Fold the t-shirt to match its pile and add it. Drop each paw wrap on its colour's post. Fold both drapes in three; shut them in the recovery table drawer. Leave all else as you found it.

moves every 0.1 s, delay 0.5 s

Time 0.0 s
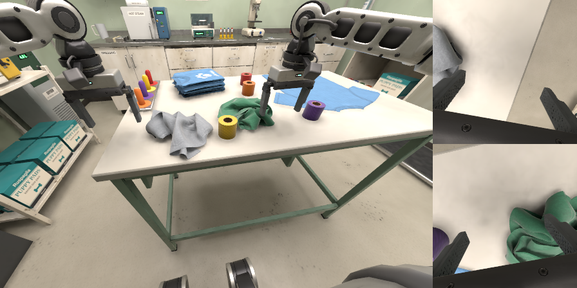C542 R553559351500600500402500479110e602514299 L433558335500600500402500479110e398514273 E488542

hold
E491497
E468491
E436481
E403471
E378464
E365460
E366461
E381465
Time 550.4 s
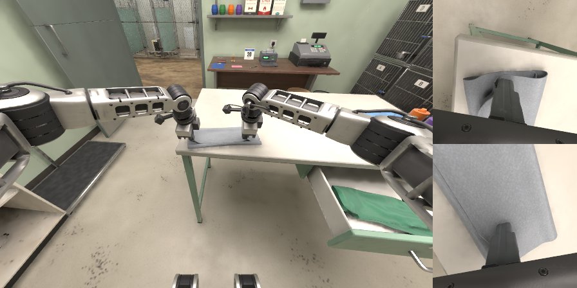C543 R533600367503596529510470595000e583546300 L477599364504595530510470595000e421534302 E500543

L504492501
L506494502
L508494502
L509494503
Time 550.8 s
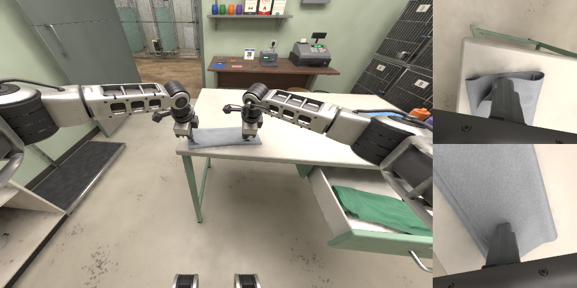C543 R533600367503596529510470595000e583546300 L477596363503596529510470595000e420532302 E500543

L511495504
L513496505
L514497506
L516497506
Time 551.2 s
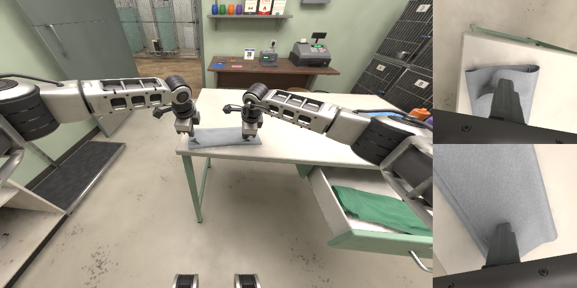C543 R533600367503596529510470595000e583546300 L478593363503596529510470595000e421531302 E500543

L516498506
L514499506
L510500505
hold
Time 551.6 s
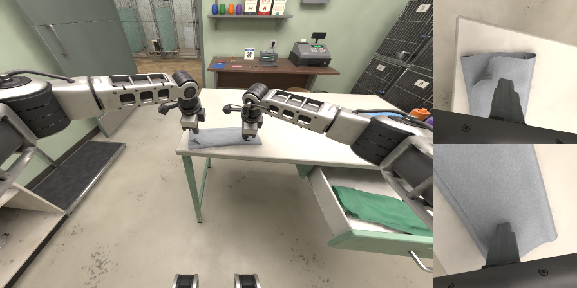C543 R533600367503596529510470595000e583546300 L484591365503596529510471595000e425530304 E500543

hold
hold
L500506500
L499511500
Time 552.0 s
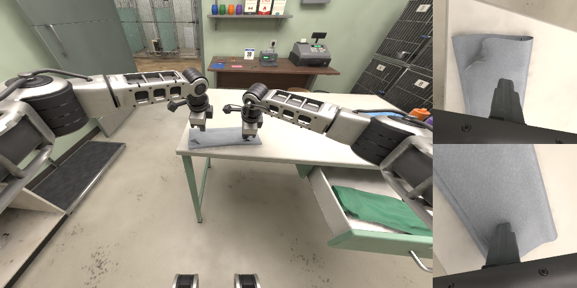C543 R533600367503596529510470595000e583546300 L490590368503596529510471595000e432530305 E500543

R500501501 L497516499e497504499
L496518498
L496516496
L495510495
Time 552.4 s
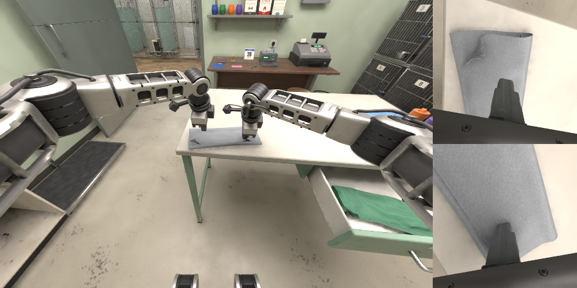C543 R533600367503596529510470595000e583546300 L491590368503596529510470595000e434530306 E500543

L492504493
L489502490
L487501487
L485500484
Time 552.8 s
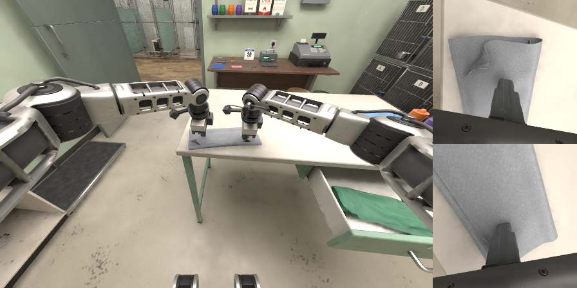C543 R533600367503596529510470595000e583546300 L489598367503596529510471595000e433533306 E500543

L484500484
L484500485
L487500487
L491499490
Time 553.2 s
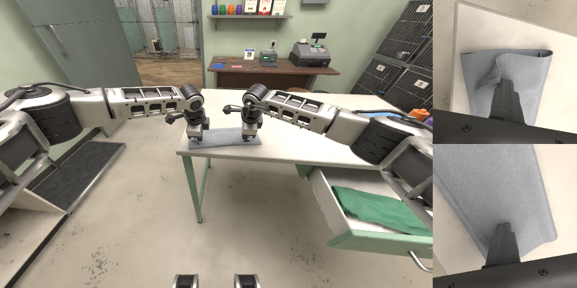C543 R533600367503596529510470595000e583546300 L485599363503595530510470595000e428534304 E500543

L496496495
L501492499
Re500500500 L507488502e506491503
L511486503
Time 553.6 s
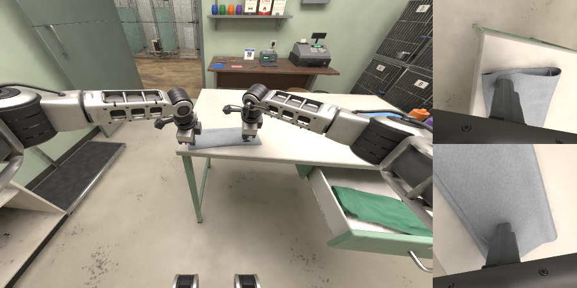C543 R533600367503596529510470595000e583546300 L479599357503595530510470595000e419533302 E500543

L513491504
L515498506
L517501509
L518501510
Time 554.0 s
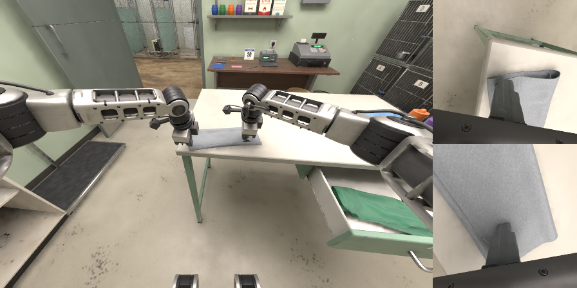C543 R533600367503596529510470595000e583546300 L478597355503596529510470595000e416532300 E500543

L518502511
L517502511
L514503508
L510504506
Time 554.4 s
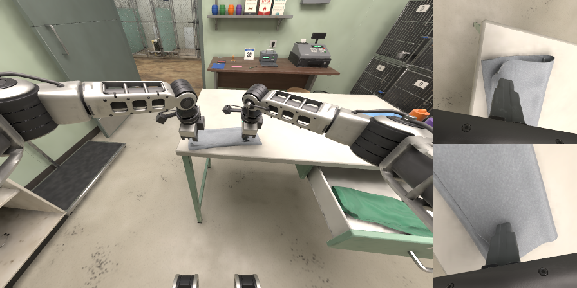C543 R533600367503596529510470595000e583546300 L484594357503596529510471595000e421530302 E500543

L507509504
L504513502
L502513500
L501510500
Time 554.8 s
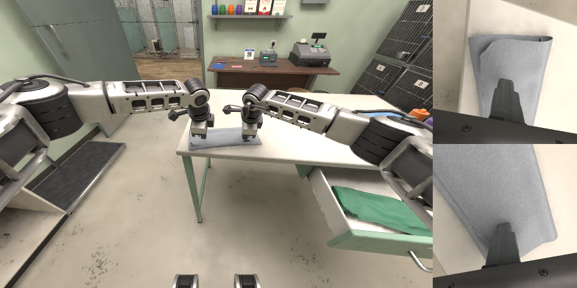C543 R533600367503596529510470595000e583546300 L491594361503596529510471595000e430532305 E500543

L500506500
hold
hold
R500501497
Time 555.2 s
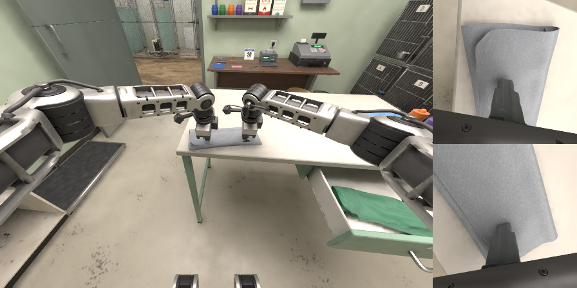C543 R533600367503596529510470595000e583546300 L494599363503596529510471595000e434534306 E500543

R500501494
R500501491
R500501490 L500502499
R499501489 L499502498
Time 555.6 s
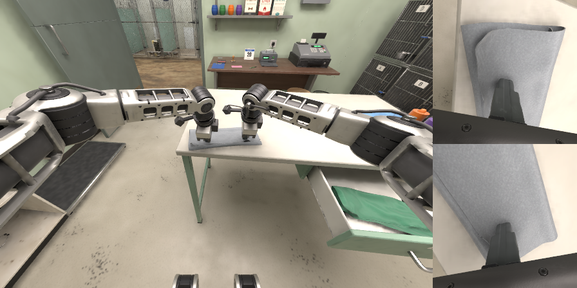C543 R533600367503596529510470595000e583546300 L494600363503596529510470595000e434535306 E500543

R499501488 L499502496
R499501488 L499502495
R500501488 L499502494
R499501488 L499502493
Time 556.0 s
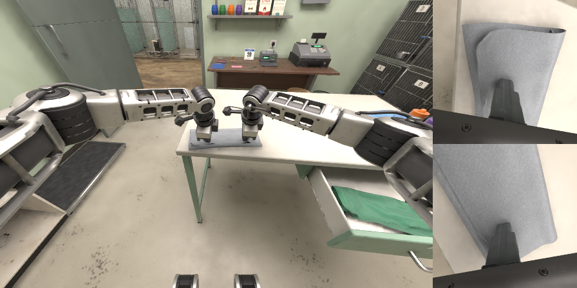C543 R533600364503595530510470595000e585546300 L494600363503596529510470595000e434535306 E500543

R499501488 L499502492e497497500
R499501488 L499502491e497496500
R500501488 L499502490
R500501488 L499502489
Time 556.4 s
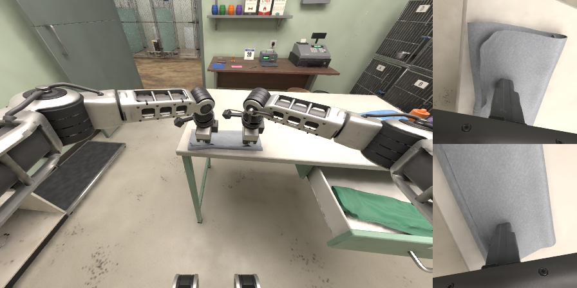C543 R533600359503595530510470595000e587547298 L494600361503595530510470595000e433535306 E500543

R500501488 L499502488
R499501488 L499502486
R499501489 L499502486
R499501491 L499502489
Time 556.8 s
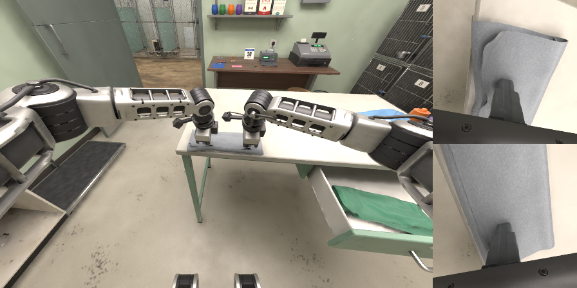C543 R532599353503595530510470595000e590547297 L494599358503595530510470595000e431533305 E500543

R500501494 L499502492
L499502495
hold
hold
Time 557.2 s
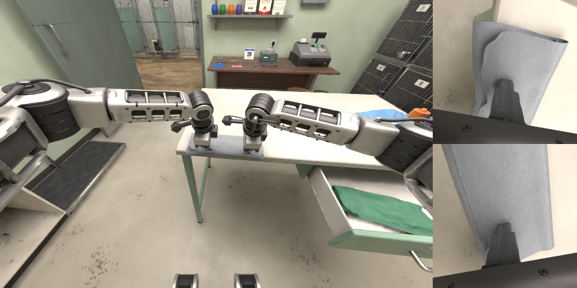C543 R532600348503595530510470595000e592547296 L493599353503595530510470595000e429533305 E500543

hold
R500501497 L499501497
R499501495 L499501496
L499501497
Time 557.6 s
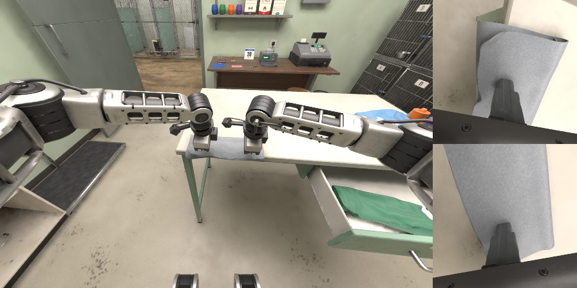C543 R532600346503595530510470595000e594547295 L493599350503595530510470595000e427532304 E500543

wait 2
L499493498502500500500
L498485496505500500500
L498478495508500499500
L497477493510500499500
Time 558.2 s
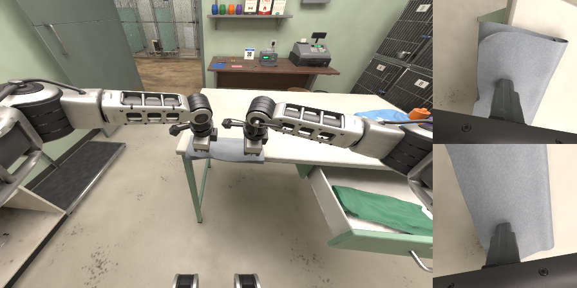C543 R532600345503595530510470595000e594547295 L493599349503595530510470595000e427532304 E500543

L496484491511500499500
L496494490511500499500
L498499493507500499500e495497498
hold
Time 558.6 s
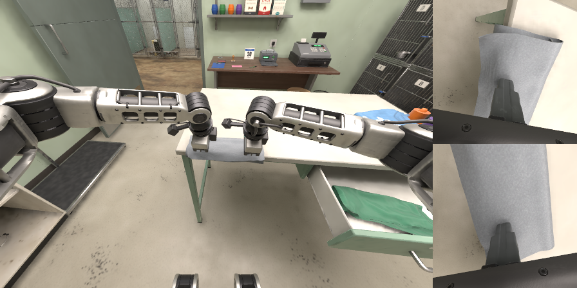C543 R532600345503596529510470595000e594547295 L493596348503594533510467594000e425531304 E500543

hold
R500501500
L500501499500500500540
L497501493505500500540
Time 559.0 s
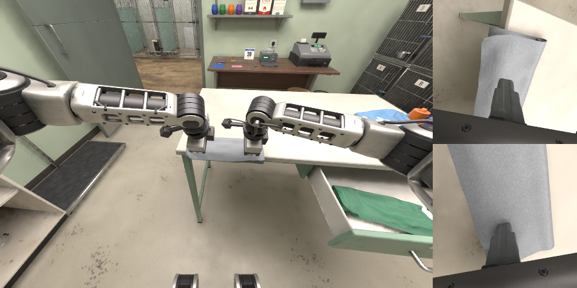C543 R532600345503596529510470595000e594547295 L491590344505588547509452587000e419527302 E500543

L495502485511500499540
L494503482513500499516
L495505483513500499500
L495505486513500499500
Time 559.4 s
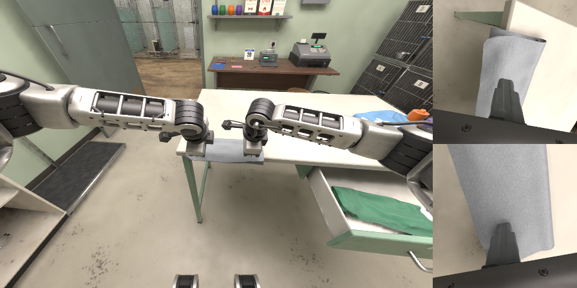C543 R532601345503596529510470595000e594548295 L491591343505587549509450586000e419528301 E500543

L495506489513500498500
L495509494513500498500
L495513499513500499500e503516500
L497516503511500499500e504514501
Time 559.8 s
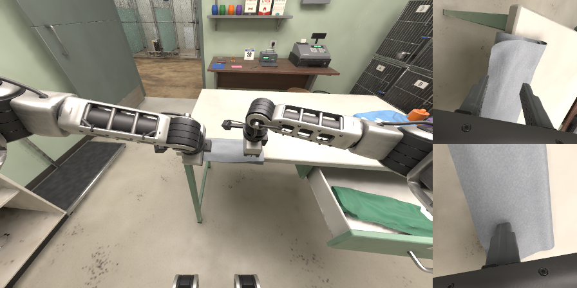C543 R532601345503595530510470595000e594548295 L489592338506580560509440579046e416529300 E500543

L499518506508500499500
L500517513505500500500
L501515519
L502511519
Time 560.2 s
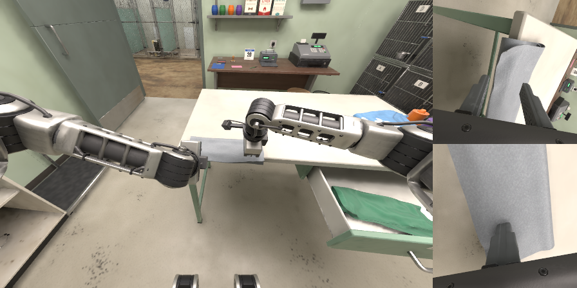C543 R532601345503595530510470595000e594548295 L487594333508566575507425566046e414535300 E500543

L502507515
L501504508
L500501502
hold
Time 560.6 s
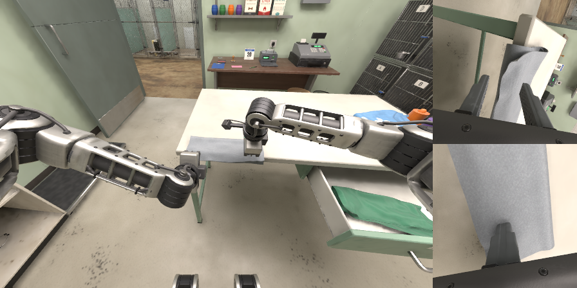C543 R532600345503595530510470595000e594548295 L486601336508556583506417555046e416541300 E500543

hold
L500500502500500500514
L500500505
L501500508
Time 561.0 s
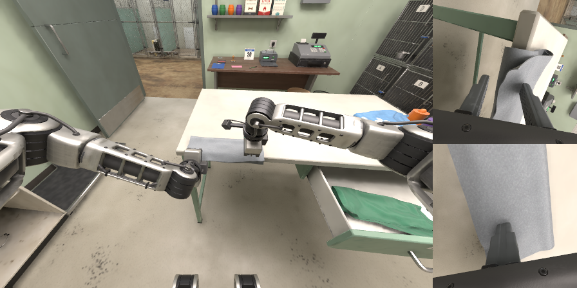C543 R532600345503595530510470595000e594548295 L487605343508555583506417555046e417543300 E500543

L501500509
L501499509
L501499509
L501500507
L501500505
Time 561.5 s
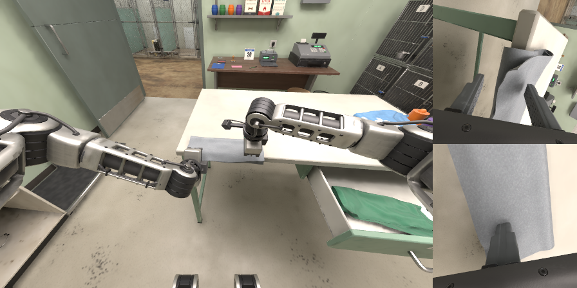C543 R532600345503595530510470595000e594548295 L487605344508556583506417555060e417542300 E500543

hold
hold
hold
L500497498500500500492
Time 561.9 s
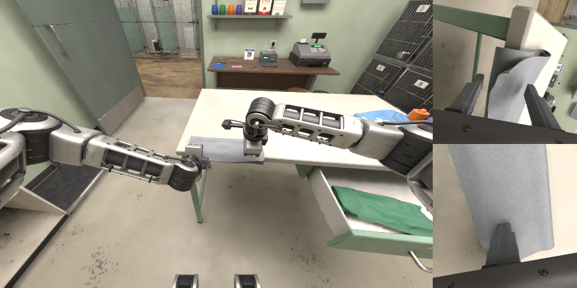C543 R532600345503595530510470595000e594548295 L487605347508556583506417555060e418542300 E500543

L499495496
L499494496500500500492e498494500
L500495497e500493501
L500495497500500500492
L500496497
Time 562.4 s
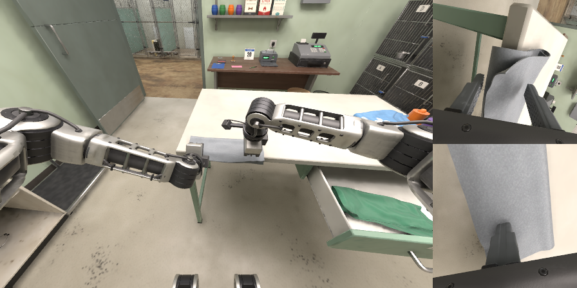C543 R532600345503595530510470595000e594548295 L487605349508556583506417555060e418542300 E500543

L499496498500500500492
L500497498
L500498498500500500492
L500498499
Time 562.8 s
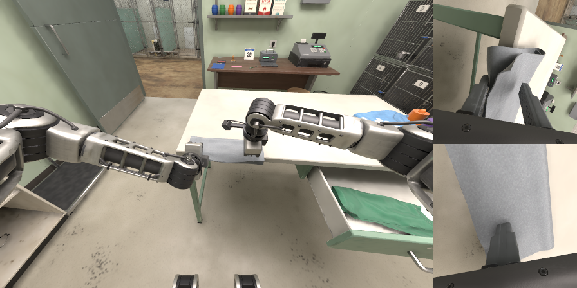C543 R532601345503595530510470595000e594548295 L487602347509555583506417555043e418540301 E500543

L500499500500500500492
hold
L500501500500500500495
hold
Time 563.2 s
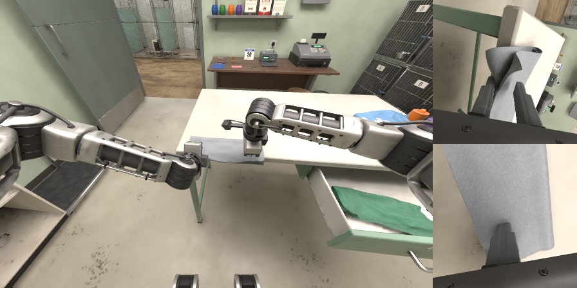C543 R532601345503595530510470595000e594548295 L487601346509556583506417555028e417539300 E500543

L500500501500500500497
hold
hold
hold
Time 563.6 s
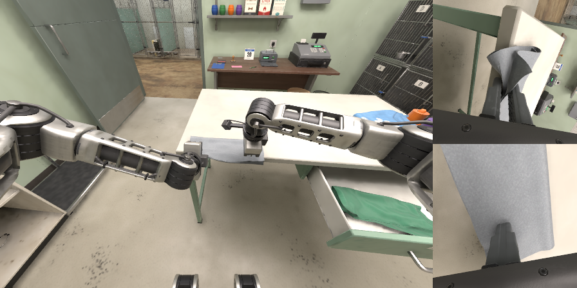C543 R532601345503595530510470595000e594548295 L487600346509556583506417555012e417539300 E500543

R500500500
R500492499502500500500
R501483497505500499500
R501477495509500499500 L500500500
R501477493511500499500
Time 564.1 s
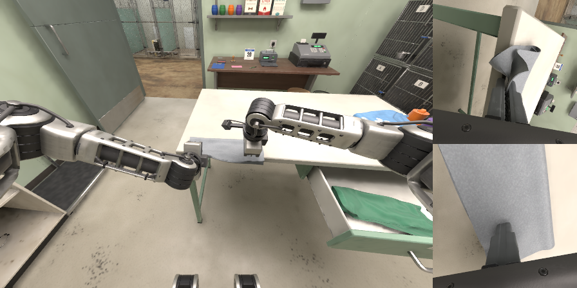C543 R532601345503595530510470595000e594548295 L487600345509556583506417555003e417539300 E500543

R501485491512500499500
R502495489512500499500
R501500492508500499500
hold
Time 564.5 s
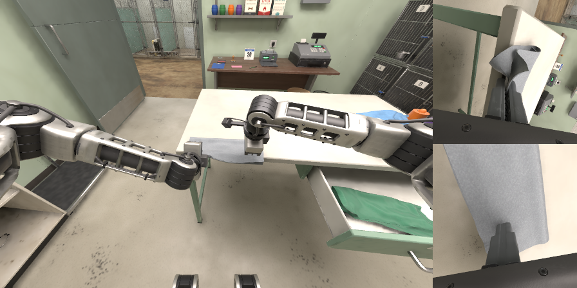C543 R532596344504594534509465593000e595547295 L487600345509556583506417555003e417539300 E500543

hold
R501503492505500499540
R503504483512500499540
R503504480514500499540
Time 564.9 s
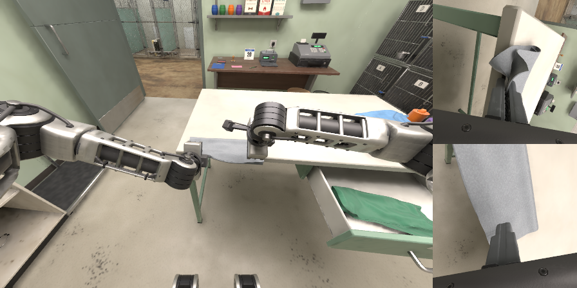C543 R532591339505586550509450586000e599545292 L487600345509556583506417555003e417539300 E500543

R503505482514500499521
R502506487514500498500
R501506492514500498500
R499506499512500499500e494494506
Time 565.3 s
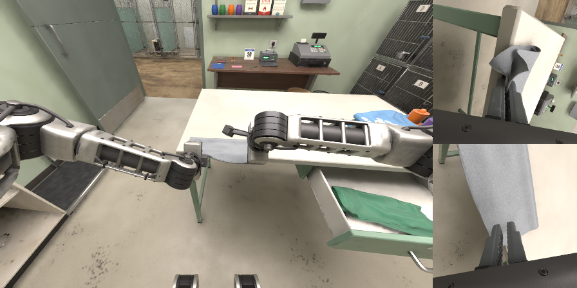C543 R533591337506583556508444582024e600546292 L487600345509556583506417555003e417539300 E500543

R497508505510500499500e487467519
R500509511507500499500e483460520
R502511515e487473512
R503515519e492487506
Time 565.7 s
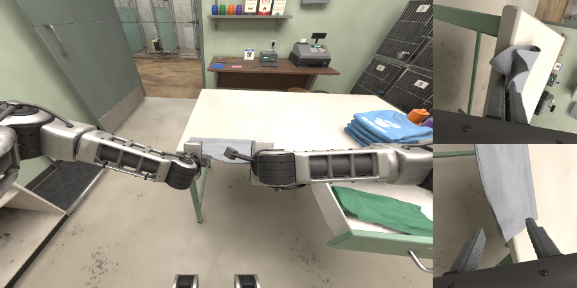C543 R534593330508569572507427568060e602550289 L487600345509556583506417555003e417539300 E500543

R503517523e494493504
R503516522500500500500e494495504
R502512518e493496504
R501507511
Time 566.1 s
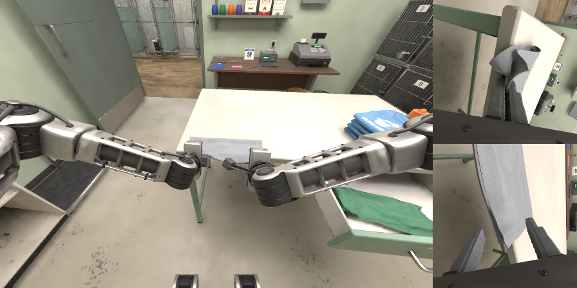C543 R534597333508558581506419558060e597541294 L487600345509556583506417555003e417539300 E500543

hold
hold
R500499500500500500492
R500497498
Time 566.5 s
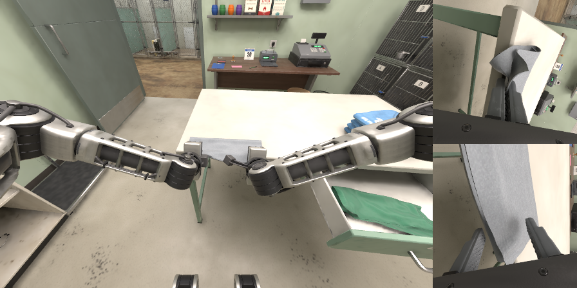C543 R535604342508558581506419558060e594537297 L487600345509556583506417555003e417539300 E500543

R500495496
R499494496500500500492
R499494496
R500495497500500500492
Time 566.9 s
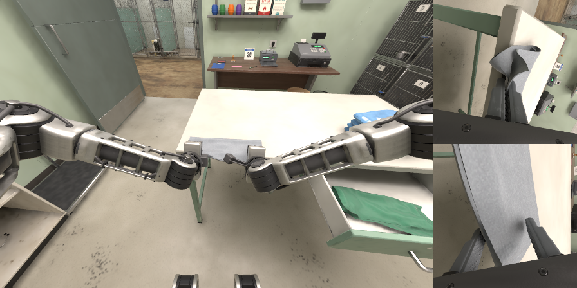C543 R535605344508558581506419558060e593536297 L487600345509556583506417555003e417539300 E500543

R500496497
R500496497500500500492
R500496498
R500498498500500500492
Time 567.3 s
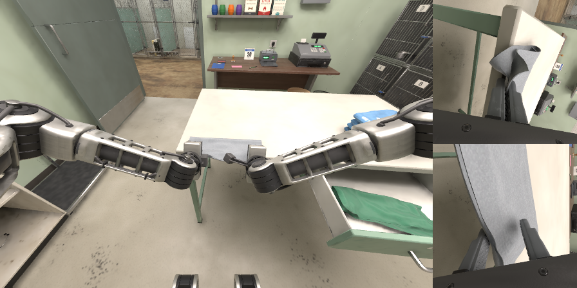C543 R535603342508558581506419558044e593536297 L487600345509556583506417555003e417539300 E500543

R500499499
R500499499500500500492
hold
R500500500500500500494
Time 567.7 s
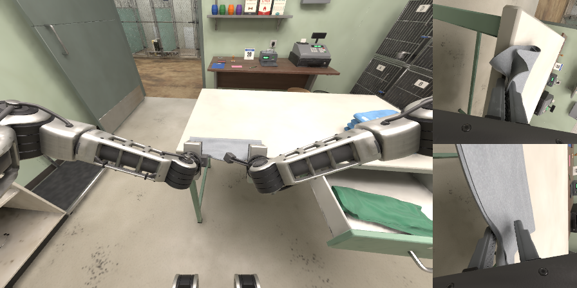C543 R535601341508558581506419558028e594535297 L487600345509556583506417555003e417539300 E500543

hold
R500501500500500500496
hold
hold
